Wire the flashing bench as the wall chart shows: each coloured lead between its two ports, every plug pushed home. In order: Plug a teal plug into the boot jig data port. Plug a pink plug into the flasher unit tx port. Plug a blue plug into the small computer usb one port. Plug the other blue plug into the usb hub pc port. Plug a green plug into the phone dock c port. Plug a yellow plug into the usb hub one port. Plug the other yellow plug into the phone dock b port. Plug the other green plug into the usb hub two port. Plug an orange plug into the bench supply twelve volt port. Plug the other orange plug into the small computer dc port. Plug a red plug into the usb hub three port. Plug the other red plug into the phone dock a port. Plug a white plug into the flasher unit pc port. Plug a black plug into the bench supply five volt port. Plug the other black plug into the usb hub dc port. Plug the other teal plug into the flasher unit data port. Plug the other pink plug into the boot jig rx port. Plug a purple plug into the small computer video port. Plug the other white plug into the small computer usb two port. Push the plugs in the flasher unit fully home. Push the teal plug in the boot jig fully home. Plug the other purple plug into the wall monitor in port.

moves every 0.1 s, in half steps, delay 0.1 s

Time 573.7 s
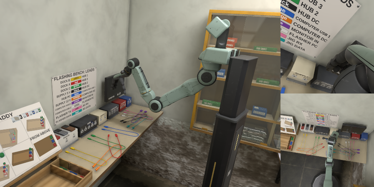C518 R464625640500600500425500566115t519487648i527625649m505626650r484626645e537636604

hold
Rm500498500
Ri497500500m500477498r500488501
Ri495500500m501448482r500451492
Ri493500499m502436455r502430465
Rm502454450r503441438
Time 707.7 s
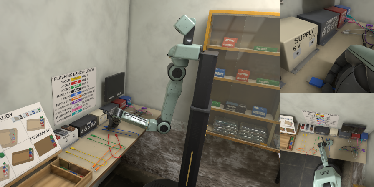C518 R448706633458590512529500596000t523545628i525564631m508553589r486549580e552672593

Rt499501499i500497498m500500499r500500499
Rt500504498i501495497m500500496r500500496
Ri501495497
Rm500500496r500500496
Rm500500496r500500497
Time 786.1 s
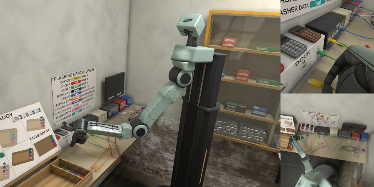C518 R405693546456590505531510595000t522545629i525562631m508553579r486550570e505653538

R511510516494522500500t500506497m500501497
Rt500505498r500501498
Rt501503499i501496498m500500499r500500499
Rt500503499i500497498m500499502r500499501
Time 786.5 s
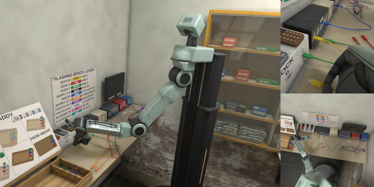C518 R408695550457590508547515587000t522545629i525562631m508554577r486551568e503652539

Rm500499503r500499503
R493502504i501497498m500499504r500499504
R467506516495498504500
R447510524492496507500
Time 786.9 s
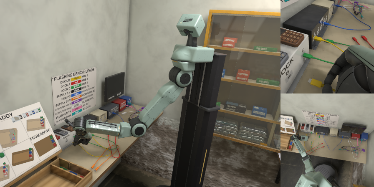C518 R407695550457590508548515587000t522545629i525562631m508553579r486550571e503651540

R456506521m500500501
R477500513t500504498i500496498
R492498502m500500499r500500499
Rt500503498i500497498
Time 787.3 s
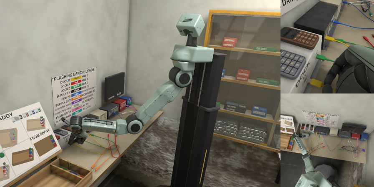C518 R398697554455589504546519587000t522545629i525562631m508553581r486550572e497647542

R500500500m500501500
Rm500500501r500500501
hold
hold
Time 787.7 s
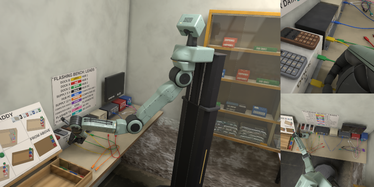C518 R398696554455589504546520587000t522545629i525562631m508553581r487550571e497647542

R499500498503500495500
R498500499505502490500
hold
R496498501
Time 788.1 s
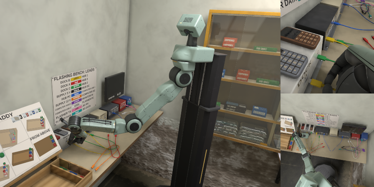C518 R398697554458591506547516587000t522545629i525562631m508553581r486550572e495645541

R495500504
R490498507
R489498505
Rt501503499i501496498
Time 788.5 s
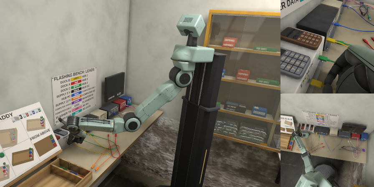C518 R397697555459591506547515587000t521545629i525562631m508553581r486550572e493643541

hold
Rt502504498i501495497m500500499r500500499
Rt502505498m500501498r500501498
Ri501494497m500500497r500501497
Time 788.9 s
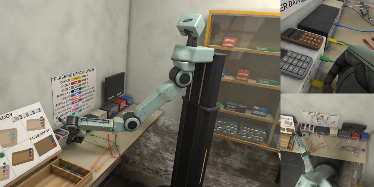C518 R396696555459591506547515587000t521545629i525562631m508553581r486550572e493643541

Rt501506497i501494496m500500497r500501497
Rm500501497
R495500504t502509496i502491495
R490500507t502510495i502491494r500500499
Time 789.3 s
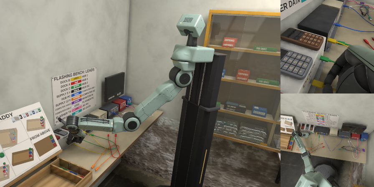C518 R396696555459591506547515587000t521545629i525562631m508553577r486551569e493643541

R488500508i502490494
R489498505500500500500
hold
hold
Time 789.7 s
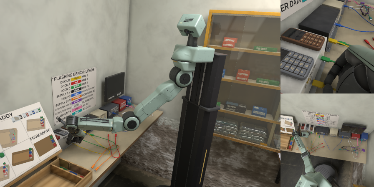C518 R396696555459591506547515587000t521545629i525563631m508554576r486551568e492642541

hold
R487500506
R483498507
R479496508
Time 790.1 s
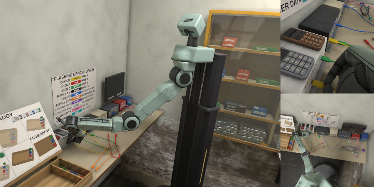C518 R395697555459591506547515587000t521545629i525563631m508554576r486551568e492642541

R479498506
hold
hold
R481498508
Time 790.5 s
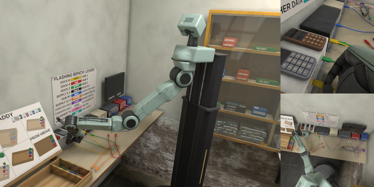C518 R395696555460591507547515587000t521545629i525563631m508554576r486551568e490640541

hold
Rt502508496i502491495
R489498505t501503499i501496498
R498500501t500499500i499500500
R500500500i500501500
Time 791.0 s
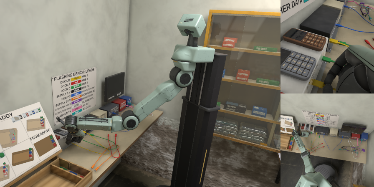C518 R395696555459591506547515587000t521545629i525563631m508554576r486551568e491641541

Rt500499500
Rt500498500i500502500
Rt500497500i499504500
R498500501t500494500i498509500m500499503r500499502
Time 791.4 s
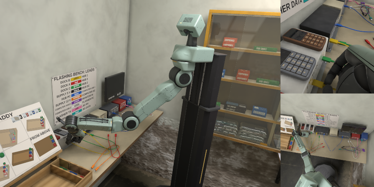C518 R395696555459591506547515587000t521544629i525564631m508554576r486551568e491642541

Rt501494500i498513500m500499507r500499506
Rt501496500i499508500m500500507r500497508
Rt501499500i500502500m500500507r500498508
R501500502t500501500m500499506r500499506
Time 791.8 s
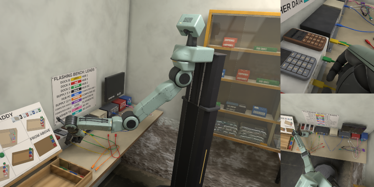C518 R395696555459591506547515587008t522538629i523576631m508553582r487550573e491641541

R501500502t500501500m499499505
Rr500500502
hold
Rm500500501
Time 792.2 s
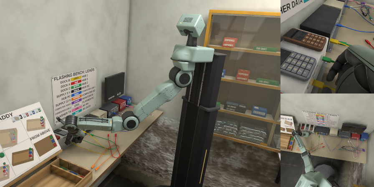C518 R395696555459591506547515587006t522538629i524575631m507552589r487548579e491641541

hold
hold
hold
hold
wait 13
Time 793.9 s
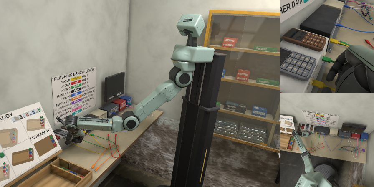C518 R395696555459591506547515587006t522539629i524575631m508552589r487548580e491641541

hold
hold
hold
hold
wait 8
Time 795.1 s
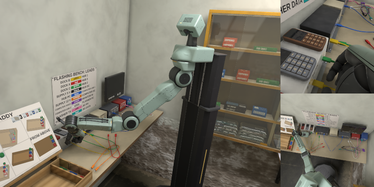C518 R395696555459591506547515587006t522539629i524575631m508552589r487548580e491641541

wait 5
R500498500
R503486497
R507470496
R518456490
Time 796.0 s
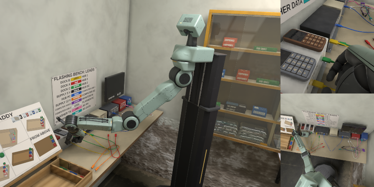C518 R395695555459591506547515587006t522539629i524575631m508552589r487548580e491642541

R531452493
R547474524504496499500
R558500560508494498500
R566514581508492498500
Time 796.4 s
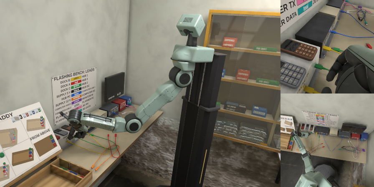C518 R401687556459591507546515588006t522539629i524575631m508552589r487548580e497647542

R566514582508492500500
R566514581510492499500
R565514579510492499500
R563514579510492499500
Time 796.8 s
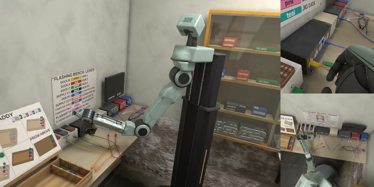C518 R415689574459591509540509591006t522539629i524575631m508552589r487548580e512659550

R563516579510494499500
R556530569510494499500
R546542555508494500500
R526530530506496500500
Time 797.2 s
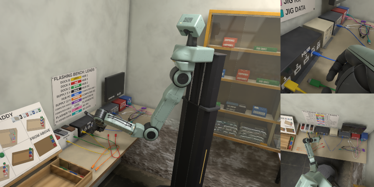C518 R428694591459590513535503594006t522539629i524575631m508552589r487548580e528666556

R507510508
hold
hold
R500500500
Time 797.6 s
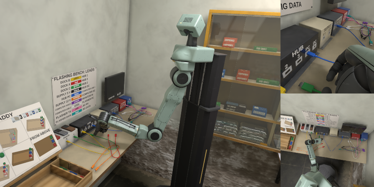C518 R431697595458590514533500595006t522539629i524575631m508552589r487548580e532668557

hold
R494508502
R478530509
R470542511
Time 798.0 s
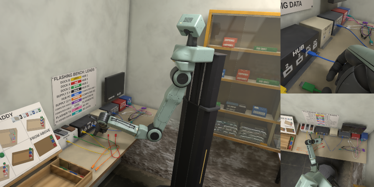C518 R430699596458590514533500594006t522539629i524575631m508552589r487548580e532668557

R481540506
R494526502
R502512499
hold
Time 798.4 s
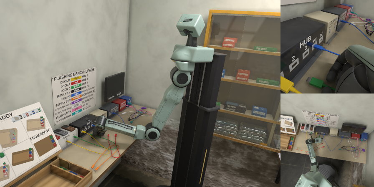C518 R426706597458590515533500594005t522539628i524574631m508552589r487548580e529667557

hold
hold
hold
Ri499499500
Rt499503501i500495500
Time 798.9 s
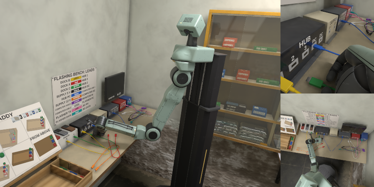C518 R427706597458590514533500594005t523539628i524574631m508552589r487548580e529667557

hold
Rt500504500i501495500
Rt499503500i500495500
Rt499503500i500495500
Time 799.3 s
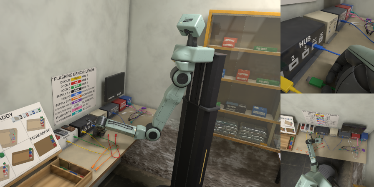C518 R427706597458590514533500594000t523542628i525569631m508552589r487548580e529667557

Ri500495500
Rt499503500i500496500
Rt499503501
Rt499503501i500497500
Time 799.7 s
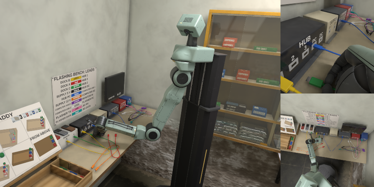C518 R427706597458590514533500594000t523545628i525564631m508552589r487548580e529667557

Rt499500500i500499499
Rt500502499i501496498m500500498r500500498
Rt500505498i501494497m500500496r500500496
Rt500505498
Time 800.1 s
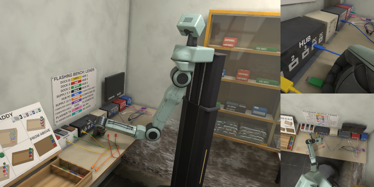C518 R427706597458590514533500594000t523545628i525563631m508552588r487548578e529667557

Rm500500496r500500496
Rm500500496r500500497
Rm500500496r500500497
Rm500500496r500501497
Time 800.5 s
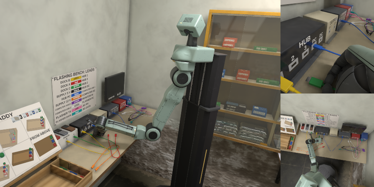C518 R427706597458590514533500594000t523545628i525563631m508552583r487548574e529667557

R500500500
R500492500m500500496r500501497
R500476500r500501497
R500460500t500503499i501496498m500501497
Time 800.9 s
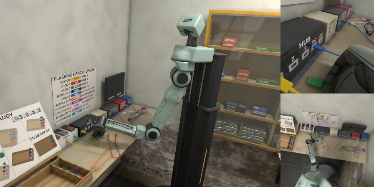C518 R427705597458590514533500594000t523545629i525563631m508553578r487550570e529667557

R506456492494506502500i501497498m500501500r500501500
R509458481488516502500m500500502r500500502
R495476489484520503500m500500503
R473498508482520503500t500504498i500496498
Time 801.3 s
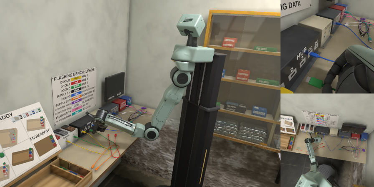C518 R428695595458590512540506592000t523545629i526563631m508553578r487550570e527666557

R468508518486516502500
R475506514t501505498m500500499r500501499
R487504506m500500498r500501498
Rt500503498i500497498
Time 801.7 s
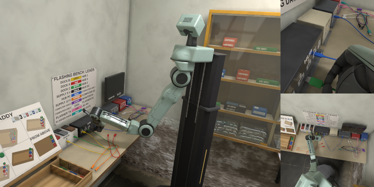C518 R422697597458590509548514587000t522545629i525563631m508553579r487551570e518662559

Rm500500501r500499501
Ri501497498m500500502r500499502
Rt500503499m500500503r500499503
hold
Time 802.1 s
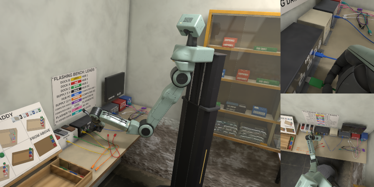C518 R422697597458590509548514587000t522545629i525563631m508553580r487550571e518662559

R498498501
R492496502496498495500
R490496503493496492500
hold
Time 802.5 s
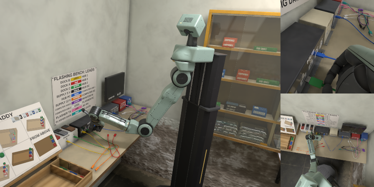C518 R420696597460591507547514587000t522545629i526563631m508553581r487550572e517661559

R498500501
R493500504
R489500505
hold
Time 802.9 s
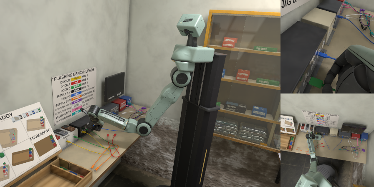C518 R419696598461592506547514587000t522545629i526563631m508553581r487550572e514660560

hold
Rt501504498i500496498
Ri500495498m500500499r500500499
R498500501t502506497i501494497m500500498r500501498
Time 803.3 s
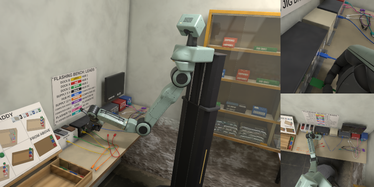C518 R419696598461592506547514587000t521545629i525563631m508553581r487550572e514660560

R493500504i501495497m500500497r500501497
R489500505i501494496m500500497r500501497
R485498506t502508496i502493495m500501497
R482498510i502492495
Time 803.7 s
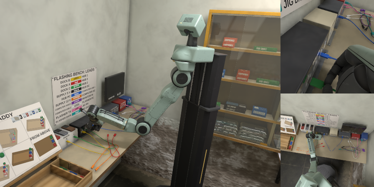C518 R418697598461592506547514587000t522545629i525563631m508553578r487551569e513660560

R478498511t502509495i502491495r500501499
R478498509
Rt501510495
hold
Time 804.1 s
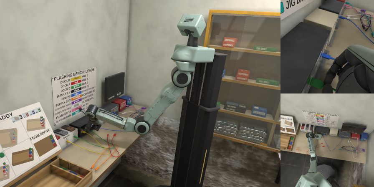C518 R417696599462592506547514587000t522545629i526563631m508554576r486552568e511658560

hold
R491498505t501506497i501494497
R498500501t500501500i500499500
R500502500500500500500t500499500i500501500
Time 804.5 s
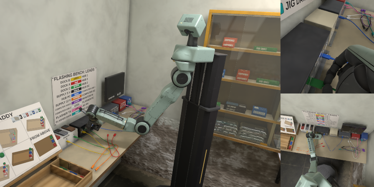C518 R417696599461592506547514587000t522545629i526563631m508554576r486552567e512659560

hold
Rt500498500i500502500
Ri500503500
Rt500496500i499506500
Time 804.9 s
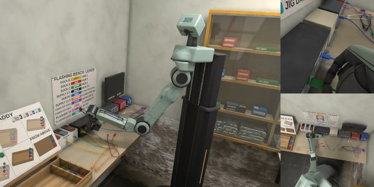C518 R417697599461592506547514587000t522544629i526564631m508554576r486552567e512659560

Rt500495499i498510500m500499505r500498505
Rt500497499i498510500m500498509r500499506
Rt500499500i498504500m500498509r500499506
Rt500501500i499500500m500500507r500499506
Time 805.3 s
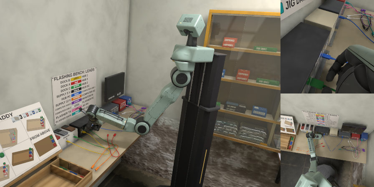C518 R417697599461592506547514587005t522539628i524574630m508552583r487551572e512659560

Ri500498500m500500505r500498505
Rm500500503r500498505
Rm500500502
hold
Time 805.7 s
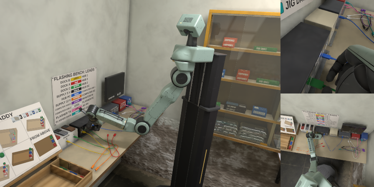C518 R417697599461592506547514587003t522540628i524573630m508552589r487548579e512659560

hold
hold
hold
hold
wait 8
